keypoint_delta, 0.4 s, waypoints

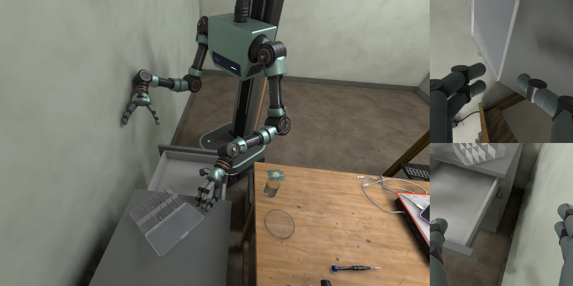R -340 612 758, 8 52 -85, -97 -16 -19, 126, tips 0 -75 146, 12 74 147, -12 74 147. L -18 675 354, -38 35 -86, 41 90 18, 37, tips 0 27 145, 12 -26 146, -12 -26 146. Camera 1349, 2 70 71, 100 -3 0

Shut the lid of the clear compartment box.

R500500500 L518511492486496503478488512t500500500i500500500m500500500
